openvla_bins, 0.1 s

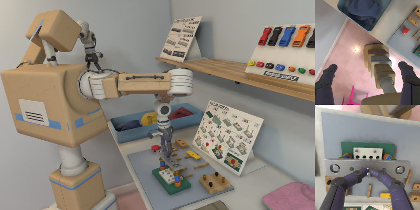R 48 234 1167, 12 94 33, -41 -26 88, 1, tips 0 -7 145, 0 10 145. L -375 -161 1481, 10 95 30, 83 9 -55, 126, tips 0 75 146, 0 -74 147. Base. Camera 1497, -10 -95 -30

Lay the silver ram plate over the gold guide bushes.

128 130 129 128 128 128 0 128 128 128 128 128 128 128 128 128 128 128 128 255 128 128 128 128 128 128 128 128 128
